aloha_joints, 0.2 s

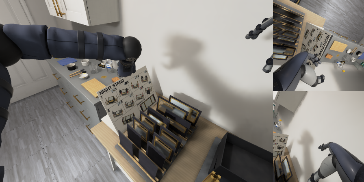R joints 113 63 -69 118 71 -82 49, 520 -248 562, 42 4 -91, 90 8 42, 96, tips 15 -12 123, 23 106 124, 6 106 125, -10 40 66, -21 39 60. L joints 119 28 -114 96 69 -79 -85, 659 200 415, 89 44 -14, 12 6 99, 36, tips 15 -21 124, 24 -73 125, 7 -72 125, -10 -40 66, -21 -39 59. Torso joints 759. Base. Head 11 39. Camera 135 17 683, 77 15 -62, 19 -98 0
[2.075, 0.489, -1.991, 1.674, 1.199, -1.385, -1.477, 0.38, 0.015, -0.021, 0.124, 0.024, -0.073, 0.125, 0.007, -0.072, 0.125, -0.010, -0.040, 0.066, -0.021, -0.039, 0.059, 1.968, 1.103, -1.198, 2.054, 1.246, -1.428, 0.863, 1.00, 0.015, -0.012, 0.123, 0.023, 0.106, 0.124, 0.006, 0.106, 0.125, -0.010, 0.040, 0.066, -0.021, 0.039, 0.060, 0.759, 0.000, 0.000, 0.000, 0.190, 0.673]

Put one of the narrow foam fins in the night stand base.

[2.075, 0.488, -1.991, 1.674, 1.199, -1.387, -1.476, 0.38, 0.015, -0.021, 0.124, 0.024, -0.073, 0.125, 0.007, -0.072, 0.125, -0.010, -0.040, 0.066, -0.022, -0.039, 0.058, 1.967, 1.108, -1.197, 2.056, 1.247, -1.425, 0.861, 1.00, 0.015, -0.012, 0.123, 0.023, 0.106, 0.124, 0.006, 0.106, 0.125, -0.010, 0.040, 0.066, -0.021, 0.039, 0.060, 0.759, 0.000, 0.000, 0.086, 0.188, 0.673]
